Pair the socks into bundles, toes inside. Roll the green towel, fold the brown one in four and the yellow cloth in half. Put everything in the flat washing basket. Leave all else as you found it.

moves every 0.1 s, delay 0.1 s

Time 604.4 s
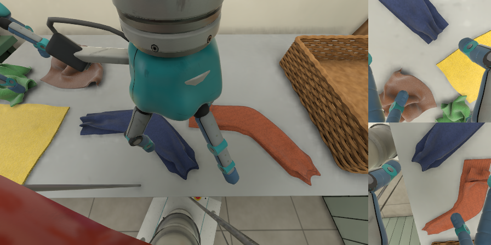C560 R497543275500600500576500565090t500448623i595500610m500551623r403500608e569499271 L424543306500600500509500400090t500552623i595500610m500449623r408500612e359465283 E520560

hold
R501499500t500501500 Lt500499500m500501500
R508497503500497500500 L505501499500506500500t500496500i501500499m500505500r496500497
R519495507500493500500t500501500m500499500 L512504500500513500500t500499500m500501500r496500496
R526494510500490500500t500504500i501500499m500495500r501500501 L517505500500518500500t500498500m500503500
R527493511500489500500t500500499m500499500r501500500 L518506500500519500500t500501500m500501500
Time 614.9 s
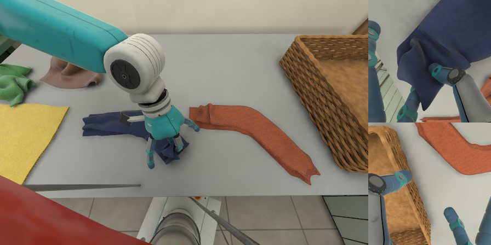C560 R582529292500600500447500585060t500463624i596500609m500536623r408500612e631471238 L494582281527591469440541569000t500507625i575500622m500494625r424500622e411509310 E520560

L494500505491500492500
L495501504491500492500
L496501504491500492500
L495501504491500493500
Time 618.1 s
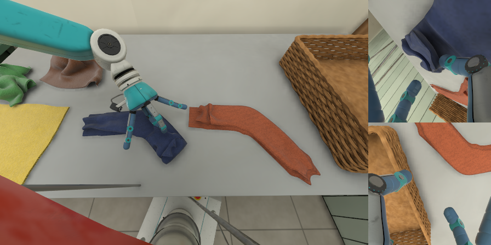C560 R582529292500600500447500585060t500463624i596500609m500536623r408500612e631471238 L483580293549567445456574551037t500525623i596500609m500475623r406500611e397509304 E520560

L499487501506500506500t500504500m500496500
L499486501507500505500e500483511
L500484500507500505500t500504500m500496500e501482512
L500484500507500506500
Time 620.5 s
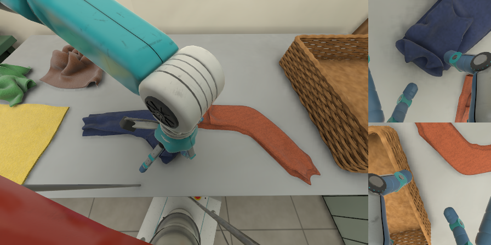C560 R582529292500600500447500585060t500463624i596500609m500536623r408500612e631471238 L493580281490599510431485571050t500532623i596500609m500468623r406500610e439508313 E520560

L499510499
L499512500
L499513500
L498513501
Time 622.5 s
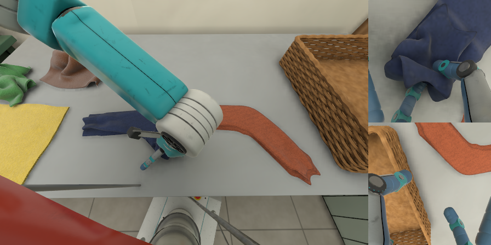C560 R582529292500600500447500585060t500463624i596500609m500536623r408500612e631471238 L490590285479595523434469568013t500513622i595500609m500487622r407500611e444513308 E520560

L499499501507500507500t500491495i497500503m500512494r499500499
L499500501509500508500t500483489i495500504m500523485r501500501
L499499501509500509500t500481488i495500504m500525482r504500503
L499499500506500506500t500483489i495500504r505500504
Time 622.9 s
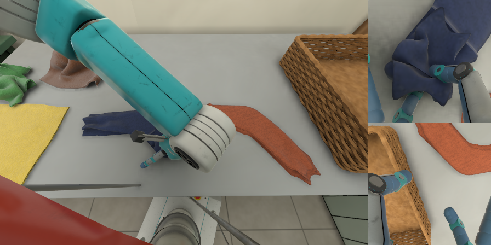C560 R582529292500600500447500585060t500463624i596500609m500536623r408500612e631471238 L489590286468589533438454564002t500508620i593500612m500492620r408500613e450514305 E520560

Li495500504r505500503
Lt500484489i495500504m500522484r505500503
Lt500483488i494500504m500524482
Lt500482487m500525480r506500503
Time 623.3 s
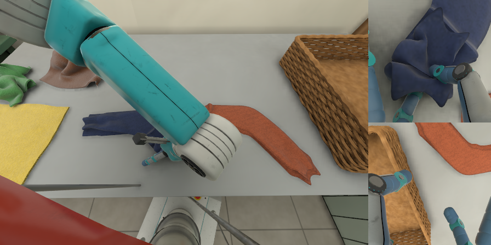C560 R582529292500600500447500585060t500463624i596500609m500536623r408500612e631471238 L489590286465587536440450562002t500507620i587500616m500492620r415500617e453515304 E520560

Lt500481486m500526479r506500503
Li496500502r506500503
Li496500502r506500503
Li496500502
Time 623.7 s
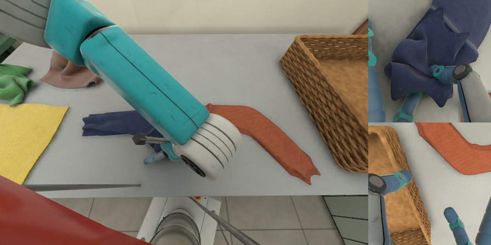C560 R582529292500600500447500585060t500463624i596500609m500536623r408500612e631471238 L489590286465587536440450562002t500507620i582500619m500492620r421500620e453515304 E520560

Li496500502
Li496500502
hold
Li497500501
L499495500496500496500
L498492501492500492500e482490515
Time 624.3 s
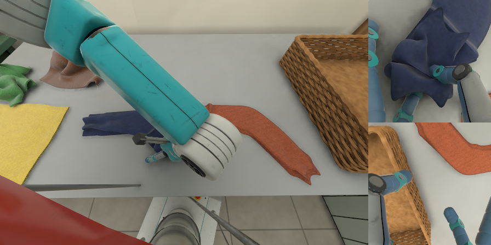C560 R582529292500600500447500585060t500463624i596500609m500536623r408500612e631471238 L489590286465587536440450562002t500507620i577500622m500492620r424500622e453515304 E520560

L497491502490500490500
L497492502489500490500
L497492502489500490500
L496492503489500490500
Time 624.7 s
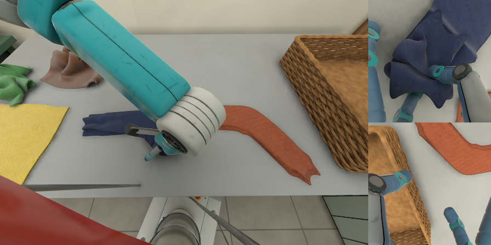C560 R582529292500600500447500585060t500463624i596500609m500536623r408500612e631471238 L488587286479595521434470569002t500507620i575500622m500492620r424500622e440510311 E520560

L496492503489500490500
L496492503490500490500
L496492503489500490500
L496493503489500489500
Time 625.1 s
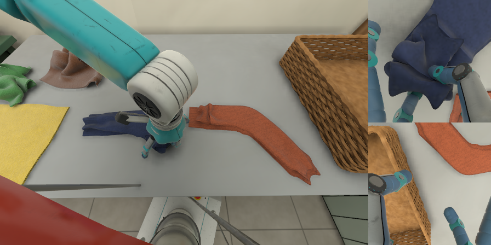C560 R582529292500600500447500585060t500463624i596500609m500536623r408500612e631471238 L487584288494600506431492572002t500507620i575500622m500492620r424500622e428506315 E520560

L495493504489500489500
L494493504488500489500t500482487
L494493505488500489500
L495494505489500489500
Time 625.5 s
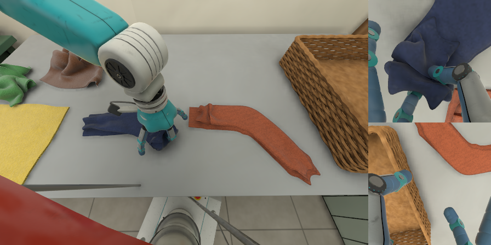C560 R582529292500600500447500585060t500463624i596500609m500536623r408500612e631471238 L486581289509599491431512571002t500506620i575500622m500491620r424500622e417502316 E520560

L494496504489500490500
L494497505489500490500
L494498505489500490500m500528477
L493500505490500490500
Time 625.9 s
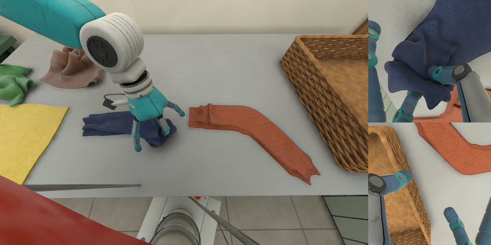C560 R582529292500600500447500585060t500463624i596500609m500536623r408500612e631471238 L484579291526593473435537567002t500506620i575500622m500491621r424500622e405498314 E520560

L493500505490500490500
L494500506490500491500
L494500506490500491500
L493501505491500491500
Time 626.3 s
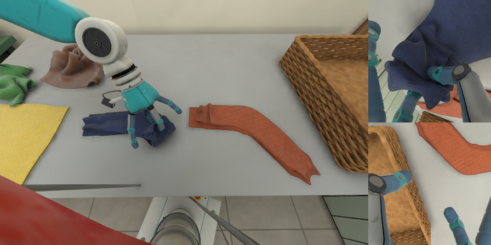C560 R582529292500600500447500585060t500463624i596500609m500536623r408500612e631471238 L482580294538583460442555559002t500506620i575500622m500491621r424500622e398498312 E520560

L493501505491500490500
L493501505491500490500
L493502506492501492500
L494503506493501494500
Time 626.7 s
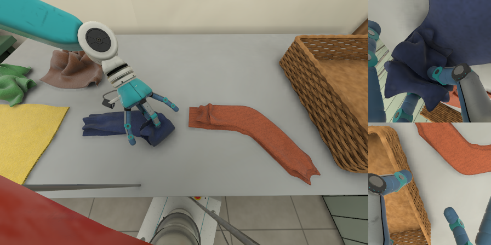C560 R582529292500600500447500585060t500463624i596500609m500536623r408500612e631471238 L479580296549571450450570551002t500505619i575500622m500490621r424500622e394503306 E520560

L494505505494500495500
L494506505495500495500
L493508505495500495500m500529476
L494508505495500495500
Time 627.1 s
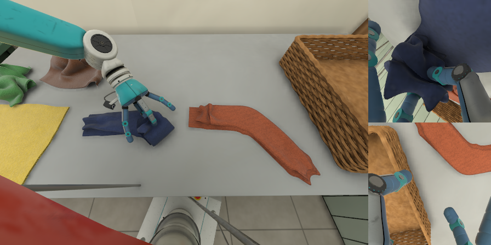C560 R582529292500600500447500585060t500463624i596500609m500536623r408500612e631471238 L476583299554562444457578545002t500505619i575500622m500490621r424500622e395508303 E520560

L496504503497500496500
hold
L500499499500500500500
hold
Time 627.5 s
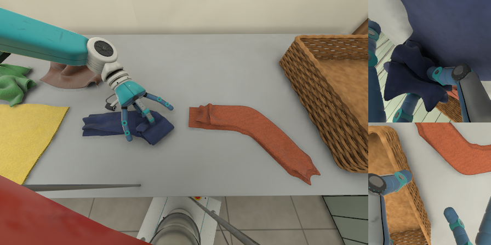C560 R582529292500600500447500585060t500463624i596500609m500536623r408500612e631471238 L475585300557558442460582542002t500505619i575500622m500490622r424500622e395510302 E520560

hold
L500498499t500485489m500528478
Lt500486490m500526480
L501497499t500491494i506500497m500520486r495500497
L501497499t500502500i512500494m500506496r488500494
L500497499t500510504i517500489m500495501r484500491
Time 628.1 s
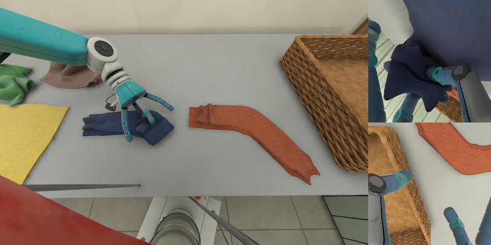C560 R582529292500600500447500585060t500463624i596500609m500536623r408500612e631471238 L475585300557558442460582542002t500505619i576500621m500490622r424500621e395510302 E520560

L500497499t500512504i513500491m500492502r487500491
L500496500t500514503i510500492m500488502
L499496500t500506501m500493501
L497496502t500504500m500495500
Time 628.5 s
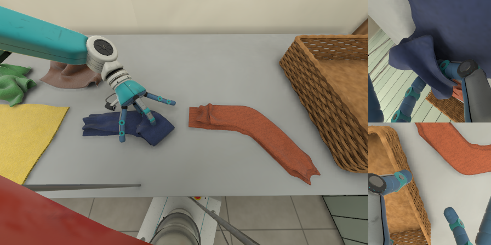C560 R582529292500600500447500585060t500463624i596500609m500536623r408500612e631471238 L476584300557558442460582542021t500518623i592500611m500484623r409500613e395509302 E520560

L494495505501500501500t500502500i502500499m500496500r496500497
L490494509e497491505
L489494511501500501500t500503500m500496500
L490494510501500501500r497500497
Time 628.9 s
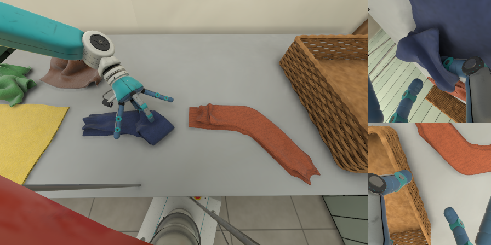C560 R582529292500600500447500585060t500463624i596500609m500536623r408500612e631471238 L472582303556559442459581542031t500522623i597500608m500478623r407500612e393506303 E520560

L492493508502500502500t500504500m500496500r497500497
L495492505504500504500r497500497
L498490502506500506500t500504500m500496500
L499489500507500507500
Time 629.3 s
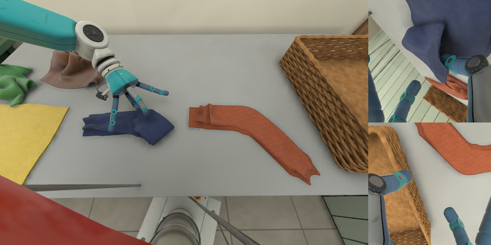C560 R582529292500600500447500585060t500463624i596500609m500536623r408500612e631471238 L470580306554563444456578545038t500526623i596500609m500474623r407500612e391503304 E520560

L500487500508500507500t500503500m500497500
L500486500508500507500
L500485500507500507500t500503500m500497500
L500484499507500507500m500497500
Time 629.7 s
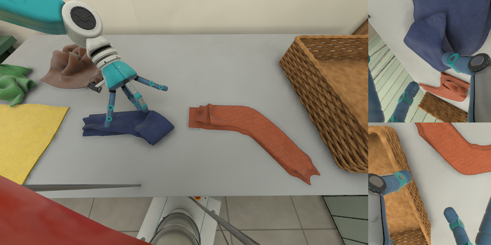C560 R582529292500600500447500585060t500463624i596500609m500536623r408500612e631471238 L469575306546575453448566554045t500530623i596500609m500471623r407500611e389494308 E520560

L500484499507500506500
L500490499505500504500
hold
hold
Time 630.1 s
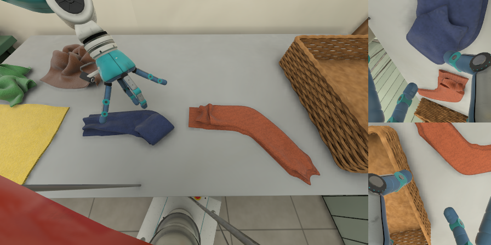C560 R582529292500600500447500585060t500463624i596500609m500536623r408500612e631471238 L469570306540582460443557559050t500531623i596500609m500468623r407500611e388489310 E520560

hold
hold
L507499492505499506500
L514499486510498512500e520492515
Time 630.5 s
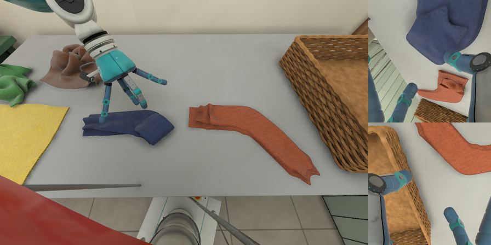C560 R582529292500600500447500585060t500463624i596500609m500536623r408500612e631471238 L469570306539583460442556559050t500532623i596500609m500468623r407500611e388489310 E520560

L518499484512497513500e526495517
L517501485512497513500
L515503485512497513500
L514503487513497513500t500501500
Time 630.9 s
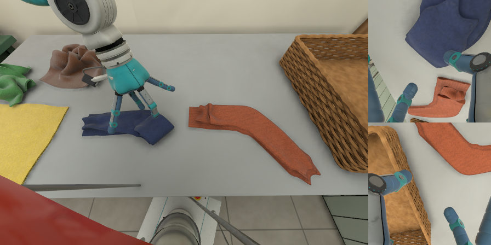C560 R582529292500600500447500585060t500463624i596500609m500536623r408500612e631471238 L477571299520596479430529565050t500532623i596500609m500468623r407500611e401488317 E520560

L514504488513497513500
L512505489512496513500
L510506491512496513500
L508506493512497513500m500499500
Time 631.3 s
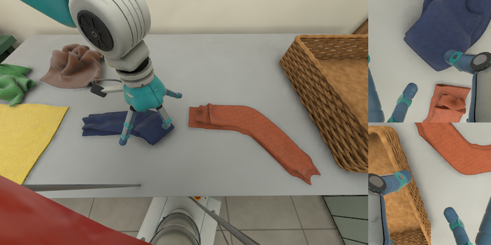C560 R582529292500600500447500585060t500463624i596500609m500536623r408500612e631471238 L482574295501600497423503564051t500532623i596500609m500468623r407500611e417495320 E520560

L506506494512497513500
L504506495512497513500
L501507497508498508500
L500509499
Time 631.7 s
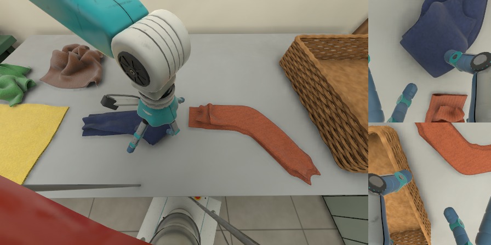C560 R582529292500600500447500585060t500463624i596500609m500536623r408500612e631471238 L483577294485598512422480560052t500532623i596500609m500467623r407500611e431500318 E520560

L499511499
L499512499
L499513500
L499514500
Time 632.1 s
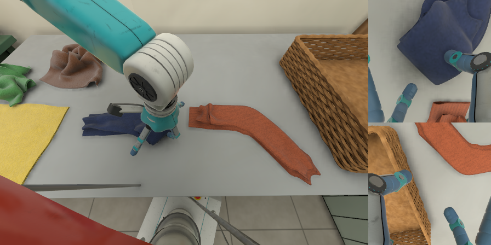C560 R582529292500600500447500585060t500463624i596500609m500536623r408500612e631471238 L483582294484598513422480560052t500532623i596500609m500467623r407500611e431502317 E520560

L498515501
L497515501t500499500m500501500
L498509501500501501500t500495499m500506499r498500498
L498502501501500502500t500496500m500503500r497500497
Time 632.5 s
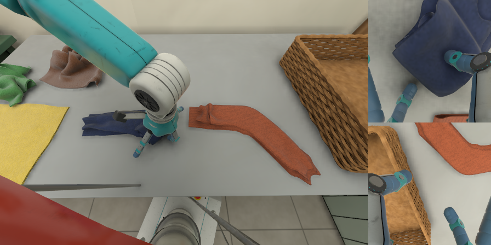C560 R582529292500600500447500585060t500463624i596500609m500536623r408500612e631471238 L482589294484598512423480560051t500532623i596500609m500468623r407500611e431505315 E520560

L497500501t500495499m500505499
L497499501502500501500t500490497i498500502m500514496r499500499
L497499501502500502500t500483493i495500504m500523490r502500501
L498499501502500502500t500478489i493500505m500530484r504500503
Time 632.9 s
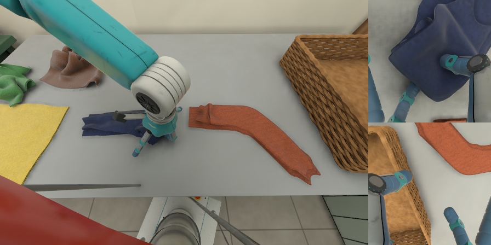C560 R582529292500600500447500585060t500463624i596500609m500536623r408500612e631471238 L481589295481597515423476559025t500520620i594500610m500482619r409500613e432505315 E520560

L498499501502500502500t500481491i494500504m500524486r504500503
L498499501502500503500t500489495i495500504m500514493r503500502
L498499501502500503500t500491497i494500504m500510497
L498499501502500503500t500489495m500512495
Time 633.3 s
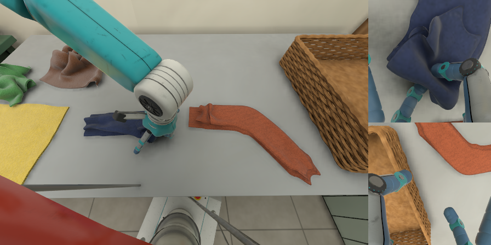C560 R582529292500600500447500585060t500463624i596500609m500536623r408500612e631471238 L480589296478596517424472559006t500512619i587500616m500493615r416500618e434506315 E520560

L498499501503500503500t500489495i494500504m500511496r499500499
L498499501503500504500t500490497i494500503m500508498
L498499501504500505500t500492498i494500503m500504500
L498499501505500505500i496500502m500505499
